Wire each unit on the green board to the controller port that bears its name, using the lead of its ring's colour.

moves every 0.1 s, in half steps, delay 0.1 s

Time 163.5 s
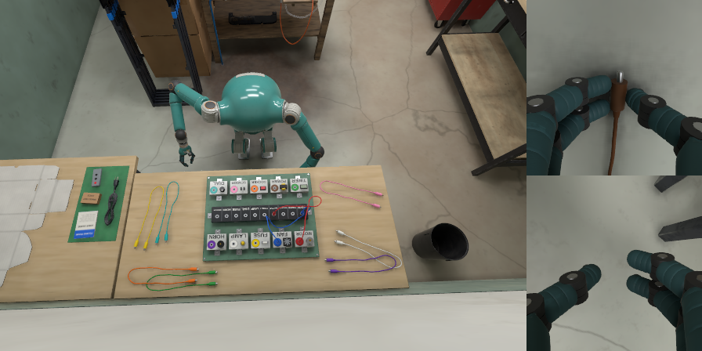C568 R359906439502590456428471437021t500480646i512519647m488518646e354817530 L545986414500600500541500591011t500518646i512490647m488489647e582870443

L501508504t500481492i500512495m500512495
L501496502t500482493
L501480502i500512495m500512495
L502464499
L500458500
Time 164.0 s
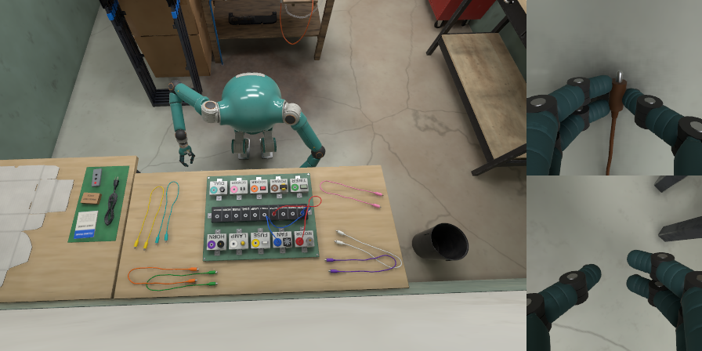C568 R359906439502590456428471437021t500480646i512519647m488518646e354817530 L545983415500600500541500591008t500515646i512491647m488490647e584869444

L501460502
L500466500e519476494
L500480500
hold
hold
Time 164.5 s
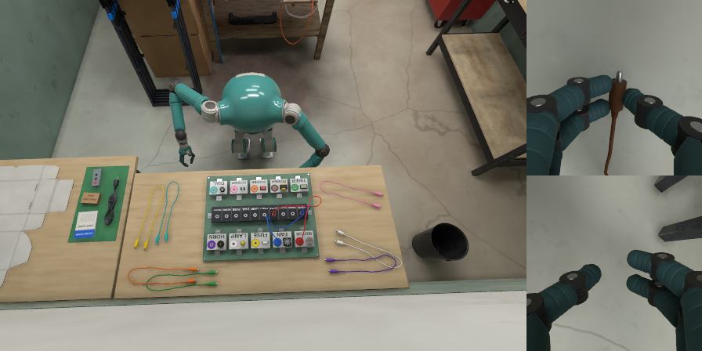C568 R359906439502590456428471437021t500480646i512519647m488518646e354817530 L545975415500600500541500591008t500515646i512491647m488490647e589863443

Lt500484493i500513494
hold
R500498500 L500496500
R501492502e504498505 L500490500e501496508
R501484502e504494507 L499484498e499492515
R500478500e502488506 L500478500e499488515
R499472498e500482506 L500472500e499480515
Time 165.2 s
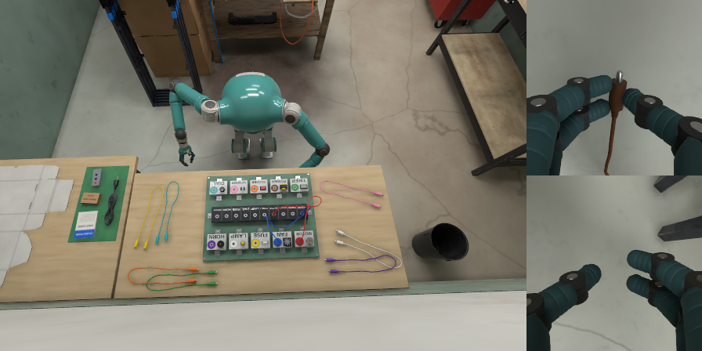C568 R359904439502590456428471437021t500480646i512519647m488518646e354816531 L545973414500600500541500591008t500515646i512491647m488490647e589862445

R500464500e498476507 L499466498e498472513
R500458500498500501500e498472507 L499458498e496466514
R501454497e498468507 L500452500e499462515
R502450499e496466508 L499448498e501458515
R500452500e496466508 L500452500e498458513
